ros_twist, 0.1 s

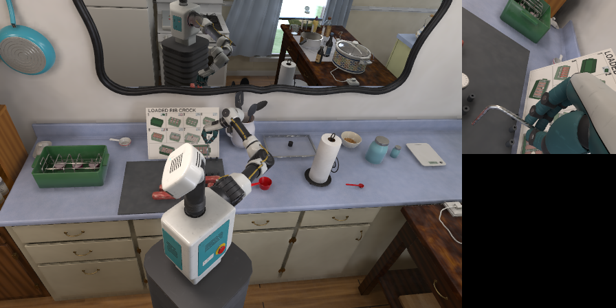R 461 -532 203, 13 11 -99, 76 63 17, 1, tips 15 38 125, 24 54 126, 7 54 126, -10 41 60, -21 41 54. Base. Camera -479 424 1312, 47 -58 -66, -73 -68 7

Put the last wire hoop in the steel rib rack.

twist: {linear: {x: 0.000, y: 0.000, z: 0.000}, angular: {x: 0.00, y: 0.00, z: 0.00}}
gripper: {position: 0.000}
thumb: {thumb_x: 0.000, thumb_y: 0.000, thumb_z: 0.000}
index: {index_x: 0.000, index_y: 0.000, index_z: 0.000}
middle: {middle_x: 0.000, middle_y: 0.000, middle_z: 0.000}
ring: {ring_x: 0.000, ring_y: 0.000, ring_z: 0.000}
little: {little_x: 0.000, little_y: 0.000, little_z: 0.000}
cmd_vel: {linear: {x: 0.000, y: 0.000}, angular: {z: 0.00}}
